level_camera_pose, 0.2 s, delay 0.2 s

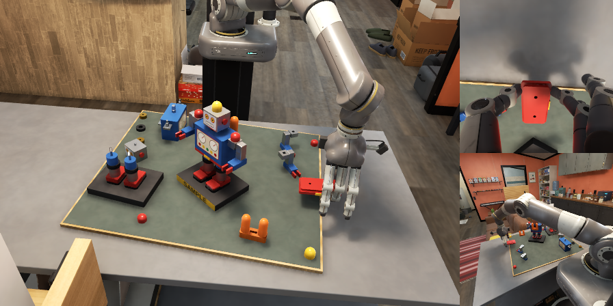R 315 675 760, 0 100 0, -16 0 -99, 52, tips 0 -39 176, 30 95 176, 0 36 178, -30 96 176. Base. Camera 752, 3 60 80, 100 -5 0
R579669440500600500484500401052t500500500i500500500m500500500r500500500 B500500500

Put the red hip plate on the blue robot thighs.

R572655440500600500473500404037t500515497i500499500m500477494r500499501
